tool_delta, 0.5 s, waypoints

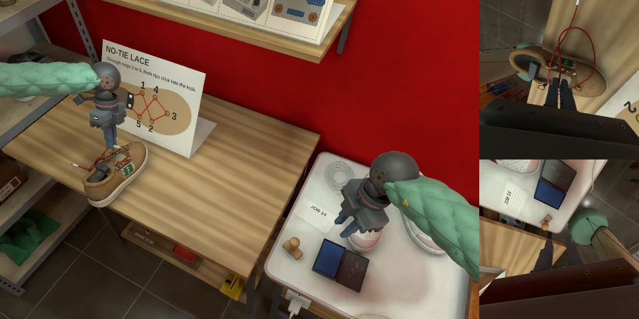R 241 732 371, -26 97 -5, 21 0 -98, 24. L -407 794 693, -11 93 -36, 30 38 88, 6. Base. Camera 928, -1 79 62, 100 1 0

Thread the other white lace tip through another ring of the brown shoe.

R500500500 L508463379505510507501 B500500500
